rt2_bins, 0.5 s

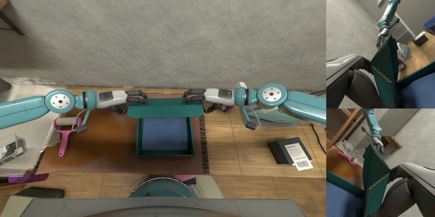R 512 -134 270, 13 42 -90, 26 86 44, 96, tips 15 -13 123, 21 98 126, 4 106 125. L 506 119 269, 15 -41 -90, -30 85 -44, 96, tips 15 12 123, 21 -99 126, 4 -106 125. Base. Head 0 65. Camera 285 0 725, 42 0 -91, 0 -100 0

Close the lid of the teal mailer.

0 128 128 128 128 128 128 0 128 128 128 128 128 128 128 128 128 128 128 128 128 128 128 0 128 128 128 128 122 127 128 128 128 128 128 128 128 128
